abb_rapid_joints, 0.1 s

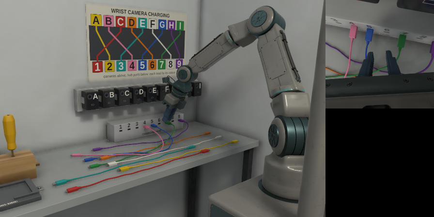R joints 35 31 42 106 -27 28 3, 636 1 86, 41 12 -90, 29 -96 0, 25. Torso joints 458. Camera -347 766 401, 78 -59 -21, -60 -80 2
MoveAbsJ [35.3,30.9,42.2,105.6,-27.1,28.0,2.9], vmax, fine, tool0;
g_MoveTo 24.7;
Set_torso [457.9];

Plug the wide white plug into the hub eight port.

MoveAbsJ [36.5,29.7,47.8,109.1,-25.9,28.6,-3.0], vmax, fine, tool0;
